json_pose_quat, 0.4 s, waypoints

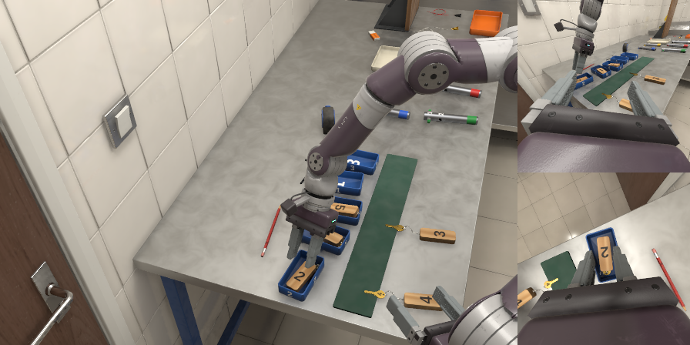R 577 42 76, 18 43 -88, 93 -37 1, 35. L 338 159 145, 60 -80 -7, -78 -56 -28, 94. Camera 400 775 993, 24 -71 -66, -96 -25 -9
{"right": {"position": [0.577, 0.042, 0.076], "rotation": [0.131, -0.802, -0.546, -0.203], "gripper": 0.035}, "left": {"position": [0.338, 0.159, 0.145], "rotation": [0.218, 0.601, -0.416, 0.646], "gripper": 0.094}}

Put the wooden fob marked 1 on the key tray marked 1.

{"right": {"position": [0.567, 0.016, 0.076], "rotation": [0.088, -0.904, -0.354, -0.221]}, "left": {"rotation": [0.218, 0.601, -0.417, 0.646]}}
